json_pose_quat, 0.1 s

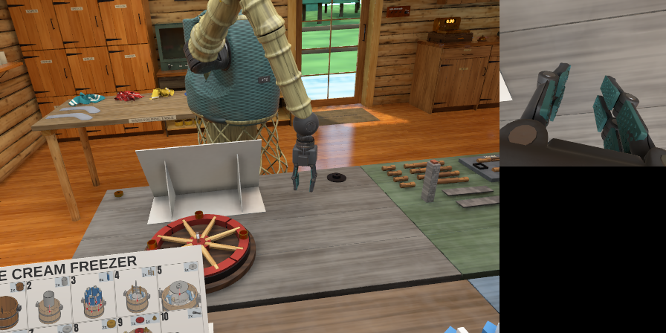R 604 -108 79, -1 0 -100, 75 66 -1, 44. Base. Camera 1482 -850 696, -78 46 -43, 53 85 -5
{"arm": {"position": [0.604, -0.108, 0.079], "rotation": [0.002, -0.412, -0.911, 0.003], "gripper": 0.044}, "base": [0.000, 0.000, 0.000]}

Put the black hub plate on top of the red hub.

{"arm": {"position": [0.586, -0.046, 0.071], "rotation": [0.004, -0.319, -0.948, 0.000]}}
